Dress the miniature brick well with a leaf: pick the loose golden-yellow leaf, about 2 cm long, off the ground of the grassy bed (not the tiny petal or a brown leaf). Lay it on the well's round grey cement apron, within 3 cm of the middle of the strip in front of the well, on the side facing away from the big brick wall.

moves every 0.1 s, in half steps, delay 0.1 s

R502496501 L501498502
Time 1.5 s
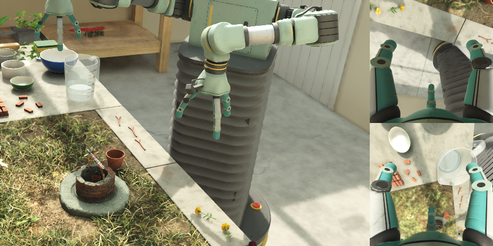C527 R408667708500600500596500473142t500418647i571541647m429541647e452605654 L534672593500600501404500526142t500582647i571459647m429459647e602603609

hold
hold
L504498501
R503498503
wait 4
R504496499t500501500i499500500m501500500
R516496496t500509500i492496500m508496500
R532496490t500512500i490494500m510494500
R554496480500502500500t500511500i491494500m509494500
R573496471t500508499i491495499m509495499
R594498456500504500500t500506500i491495500m509495500
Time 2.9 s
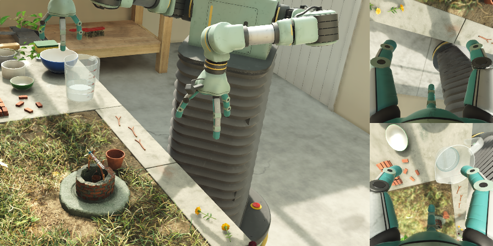C527 R412667706500600500596500473125t500429647i561535647m439535647e455604652 L534672593500600501404500526142t500582647i571459647m429459647e602603609

R610500444t500505500i491495500m509495500
R617500432500504500500t500506500i490494500m510494500
R616502421500504500500t500507500i490494500m510494500
R609504411500506500500t500508500i490494500m510494500
R598506399498506499500t500508500i490494499m510494499
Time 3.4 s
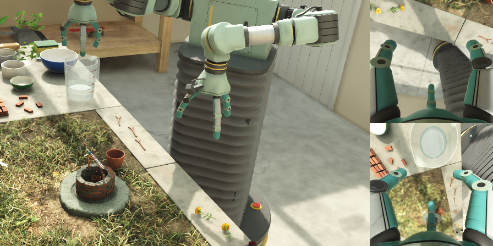C527 R432667695500600500596501471098t500439647i548527647m453527647e476606641 L534672593500600501404500526142t500582647i571459647m429459647e602603609

R580510388499508498500t500508500i490494495m510494495
R561512380499508498500t500508500i490494491m510494491
R541514387t500508500i488493487m512493487
R523514398500506500500t500511495i490494490m510494490e575582492
R508514407498506499500t500512492i490495494m510495494e539614495 Le496504499
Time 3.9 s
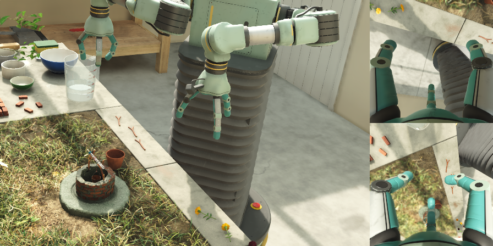C527 R447670673500600501594500466065t500451647i531518638m469518638e505615635 L534672593500600501404500526142t500582647i571459647m429459647e602603609

R496518399498506499500t500512489i492496498m508496498e520626497
R485522385498506499500t500513490i495497500m505497500e506612502
R476526374498506499500t500510493i497498500m503498500e494586505
R469530370498508499500t500508497e484574506
R462532371498508499500t500505499
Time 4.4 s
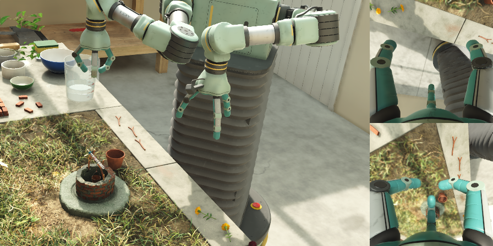C527 R446674651500600501593500462036t500471634i521512633m479512633e510635634 L534672593500600501404500526142t500582647i571459647m429459647e602603609

R455534373498508499500t500502501
R453538374498508501500t500496501i495497497m505497497
R452542376498508501500t500502500i500499500m500499500e433548510
R454546377498508501500t500503499i501500500m499500500e426544512
R456550377498510501500i502501501m498501501e419536514
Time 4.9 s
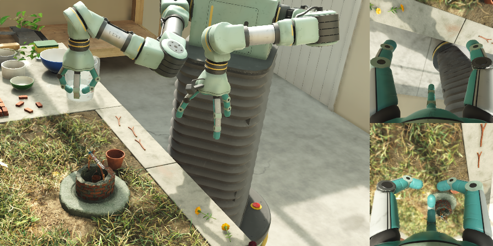C527 R437681625500600501590501457030t500473634i518510631m482510631e502646636 L534672593500600501404500526142t500582647i571459647m429459647e602603609

R462556379498510501500e408542522
R467562382496510501500e399540527
R477570391496510499500
R488576403
R496574420498506499500
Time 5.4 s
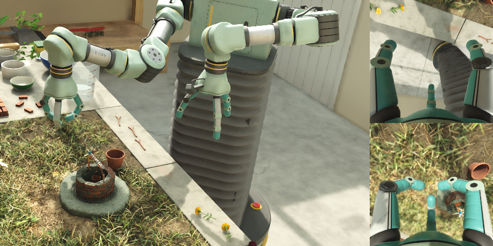C527 R430693600499600501588501452030t500477633i520511632m480511632e485653639 L534672593500600501404500526142t500582647i571459647m429459647e602602609

R501568438
R503550455
R503534470
R503518482
hold
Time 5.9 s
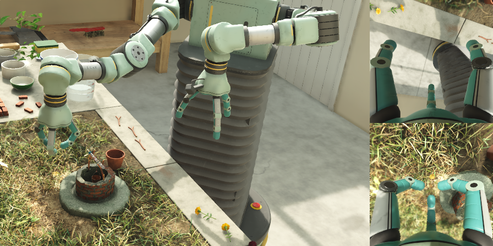C527 R430706588500600502586501450029t500477633i520511632m480511632e474652642 L534672593500600501404500526142t500582647i571459647m429459647e602602609

hold
hold
hold
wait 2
R503498505 L501500502
R503510505e494510500 L501512502e496518499
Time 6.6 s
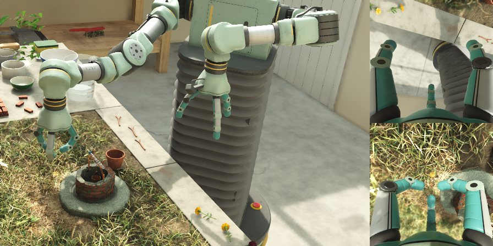C527 R429708586500600500586500450029t500477633i520511632m480511632e473651643 L534672593500600501404500526142t500582647i571459647m429459647e602602609

R502526507e494528500 L501528502e496536499
R502542507e494544500 L501544502e496550499
R503544505e494546500 L501546502e496552499
R503534505e494534500 L501534502e496542499
R503516505
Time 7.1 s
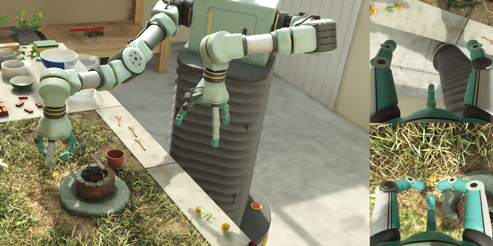C527 R429715586500600500586500450029t500477633i520511632m480511632e472657643 L534679593500600501404500526142t500582647i571459647m429459647e602608609

hold
hold
hold
L502500501
hold
hold
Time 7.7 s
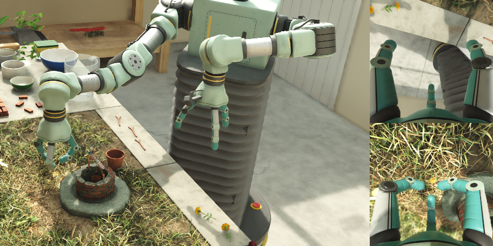C527 R429716586500600500586500450029t500477633i520511632m480511632e472659643 L534681593500600501404500526142t500582647i571459647m429459647e602611609

R505498506
R509500507
R510504507
R512506508
R512506508
R512506508
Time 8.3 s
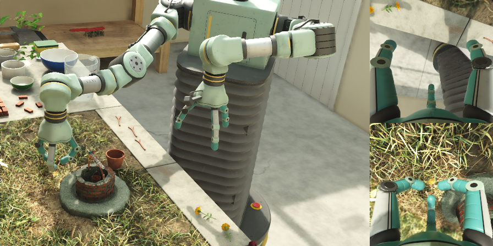C527 R430717586500600500586500450029t500477633i520511632m480511632e474661643 L534681593500600501404500526142t500582647i571459647m429459647e602611609

R510508509
R508510509
R509510507
R507510506498500499500
R507510504
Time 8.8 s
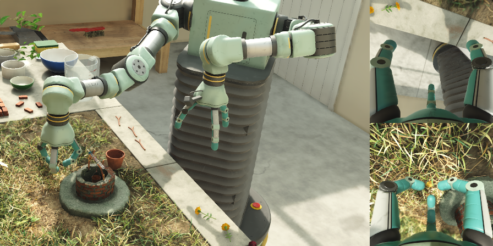C527 R432720587500600500586500450029t500477633i520511632m480511632e476664643 L534681593500600501404500526142t500582647i571459647m429459647e602611609

R505510506
R505510506
R503510505
R503510505
R503510505
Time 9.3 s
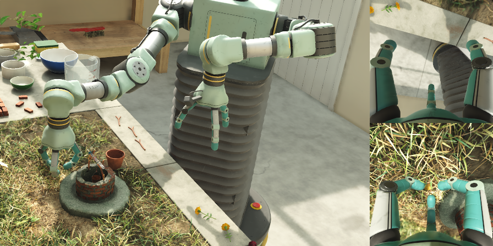C527 R432722587500600499586500450029t500477633i520511632m480511632e476665643 L534681593500600501404500526142t500582647i571459647m429459647e602611609

R503510505
R503510505
R503510505
R503510505
R503510505
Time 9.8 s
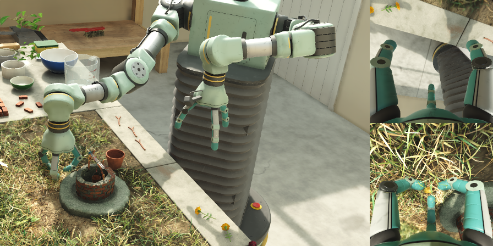C527 R432725587500600500586500450029t500477632i520511632m480511632e476666643 L534681593500600501404500526142t500582647i571459647m429459647e602611609

R503496505
hold
Rt500500501
Ri501501501m499501501
hold
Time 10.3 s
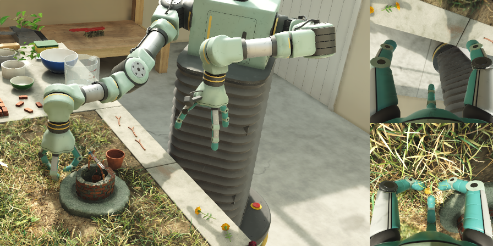C527 R432725587500600500586500449029t500477632i520511632m480511632e475666643 L534681593500600501404500526142t500582647i571459647m429459647e602611609

hold
Rt500505500i496498500m504498500
R503498503
R503500503m504497500
Rt500504500i496497500m504497500
R501502504i496498500m504498500
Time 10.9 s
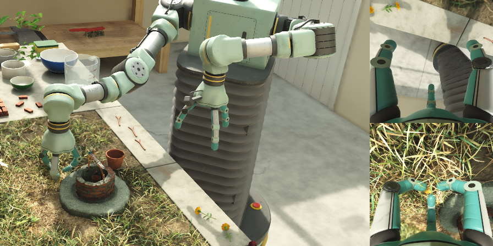C527 R432725587500600499586500449022t500482632i517510632m483510633e475666643 L534681593500600501404500526142t500582647i571459647m429459647e602611609

Rt500503500i496498500m504498500
R503502505t500500499i499499499m502499499
Rt500500499i498499498m502499498
Rt500501500i498499499m503498499
Rt500501500
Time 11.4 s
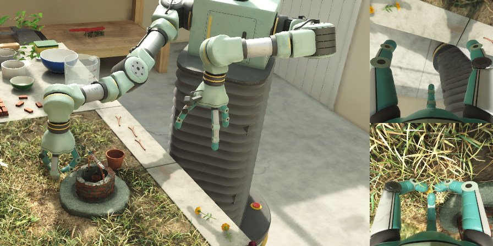C527 R432725586500600499586500450015t500484631i513508631m486508632e475665643 L534681593500600501404500526142t500582647i571459647m429459647e602611609

hold
Rm502498499
Rt500501500
hold
hold
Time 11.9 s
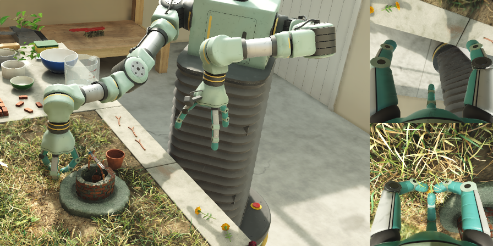C527 R432725586500600499586500450013t500484632i512507631m487508632e475665643 L534681593500600501404500526142t500582647i571459647m429459647e602611609

R503496505
hold
R502496507
R502494507
hold
R503492505
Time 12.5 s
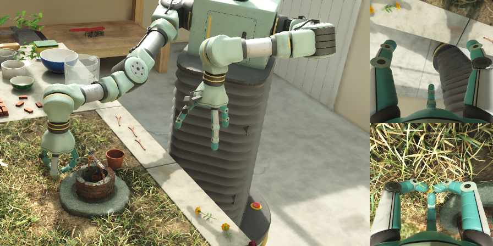C527 R432725587500600499586500449013t500485632i512507631m487508632e475665643 L534681593500600501404500526142t500582647i571459647m429459647e602611609

R503490505
R503486505
R503484505
R503482505t500501500i499499500m502498499
R503484505
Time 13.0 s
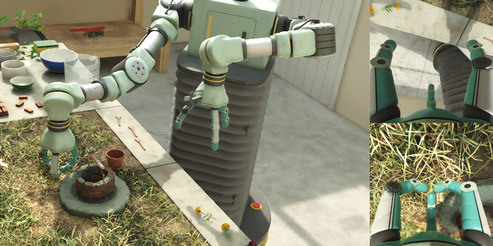C527 R432724587500600499586500450013t500485632i512507631m488507632e475665643 L534681593500600501404500526142t500582647i571459647m429459647e602611609

hold
Rt500502499m502498499
hold
hold
hold
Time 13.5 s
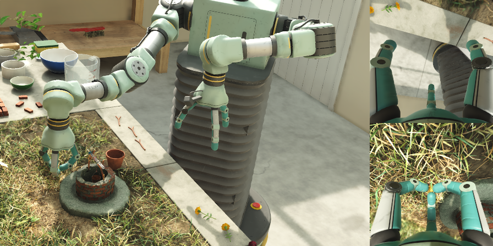C527 R432723587500600499586500449011t500485632i511506631m488507632e476665643 L534681593500600501404500526142t500582647i571459647m429459647e602611609

hold
R504494507
R505492510
hold
hold
R505494506
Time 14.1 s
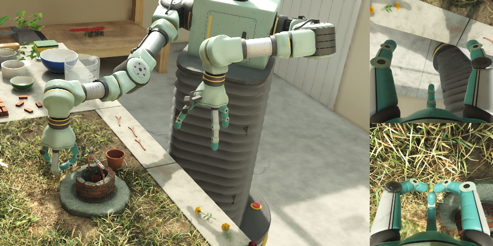C527 R432722587500600499586500449011t500485632i511506631m488507632e477665643 L534681593500600501404500526142t500582647i571459647m429459647e602611609

hold
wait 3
R501496504e482500505
Re476508512
Re471512515
Re471512515
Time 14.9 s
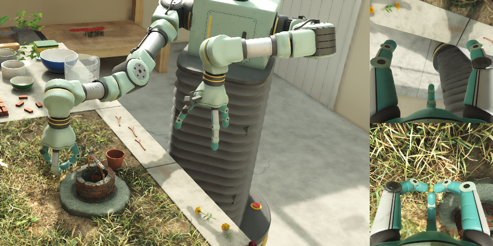C527 R432722587500600500586500450011t500485632i511506631m488507632e476666643 L534681593500600501404500526142t500582647i571459647m429459647e602611609

Re471510515
Re471508515
Re469504514
Re469502514
Re469500514
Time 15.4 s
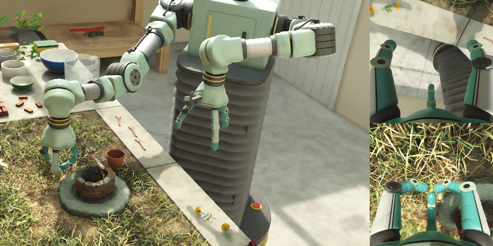C527 R432722587500600500586500449011t500485632i511506631m488507632e471670647 L534681593500600501404500526142t500582647i571459647m429459647e602611609

Re471500513
Re472498511
R505492506
R505484506
R508470509
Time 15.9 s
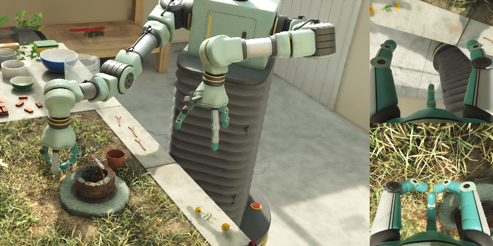C527 R432722587500600500586500449011t500485632i511506631m488507632e465671650 L534681593500600501404500526142t500582647i571459647m429459647e602611609

R513456512e488500507
R522440519
R534426526499500502500
R547416530
R560414532497500503500e442496535
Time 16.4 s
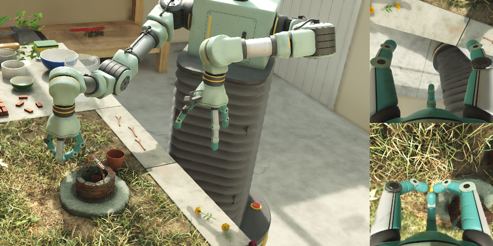C527 R436712590499600499586500449011t500485632i511506631m488507632e462673652 L534681593500600501404500526142t500582647i571459647m429459647e602611609

R570416531e427472537
R585422531499500502500e427452531
R599430526499500502500e446446516
R612444516501500502500e478452496
R619460499499500502500e512464474
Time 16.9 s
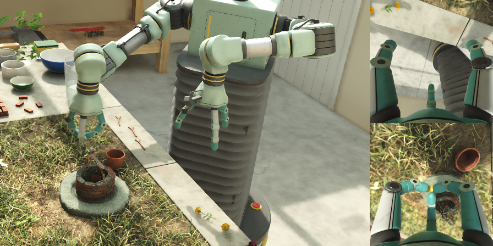C527 R451697594496600497586502449011t500485632i511506631m488507632e449668660 L534681593500600501404500526142t500582647i571459647m429459647e602611609

R617484475499500502500
R612508457499500504500
R598534443499500504500
R584552433496500505500
R565568431
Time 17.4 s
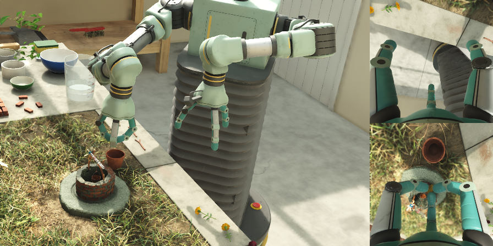C527 R472697588494600497586504449011t500485632i511506631m488507632e456665653 L534681593500600501404500526142t500582647i571459647m429459647e602611609

R549576437
R531574449e610538471
R517570463e596534478
R507556477e572526487
R499544489e550520493
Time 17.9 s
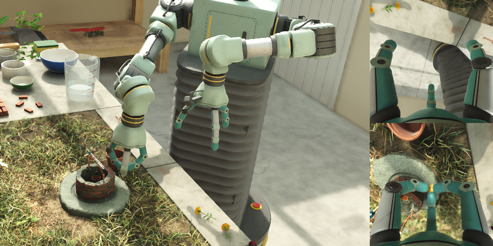C527 R480712576493600496586504449011t500485632i511506631m488507632e477673646 L534681593500600501404500526142t500582647i571459647m429459647e602611609

R497524495
hold
hold
hold
hold
R501496504
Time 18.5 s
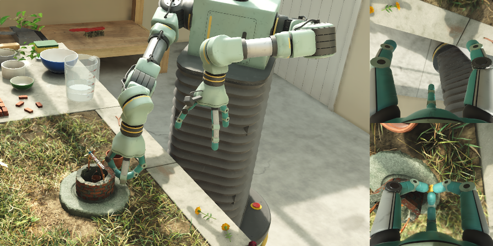C527 R480716574492600496586504449011t500485632i511506631m488507632e483676645 L534681593500600501404500526142t500582647i571459647m429459647e602611609

hold
R499500504
R499504504
R497506503
R499508504
R499510504
R499510504
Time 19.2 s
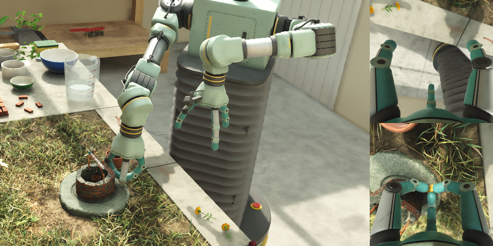C527 R479717574492600496586504449011t500485632i511506631m488507632e483676645 L534681593500600501404500526142t500582647i571459647m429459647e602611609

R499510504
R499510504
R501510504
R501510504e520504497
R501512504
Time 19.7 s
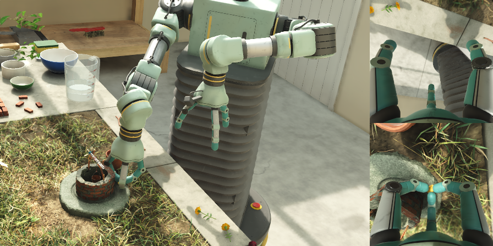C527 R479720575492600496586504449011t500485632i511506631m488508632e484678646 L534681593500600501404500526142t500582647i571459647m429459647e602611609

R501494504e501494496
hold
hold
hold
hold
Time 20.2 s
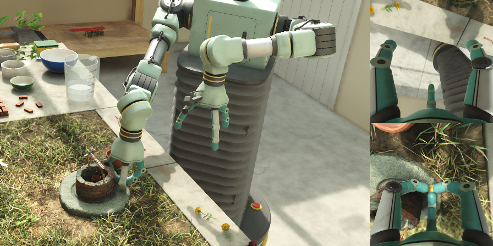C527 R479720575492600496586504449011t500486631i511506631m489508632e484678646 L534681593500600501404500526142t500582647i571459647m429459647e602611609

hold
Rt500501500m501499499
Rt500501500m501500500
Rt500499500i501501500m499501500
Rt500497500i503502500m497501500
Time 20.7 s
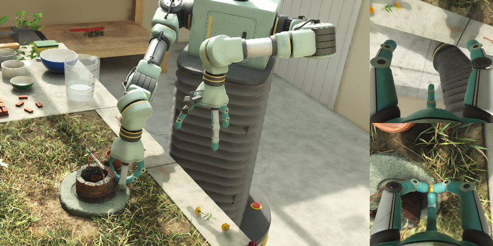C527 R479720575492600496586504449011t500486632i511506631m489508632e484678646 L534681593500600501404500526142t500582647i571459647m429459647e602611609

Rt500495500i504502500m496502500
Rt500493500i507504501m493504500
Ri507504501m494503500
hold
Rt500498501i503502501
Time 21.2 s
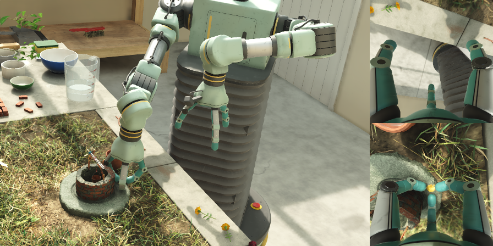C527 R479720575492600496586504449025t500479632i517509632m483511632e484678646 L534681593500600501404500526142t500582647i571459647m429459647e602611609

hold
R501494502
R501488502m499500500
R501476502
R501462504
R503444505
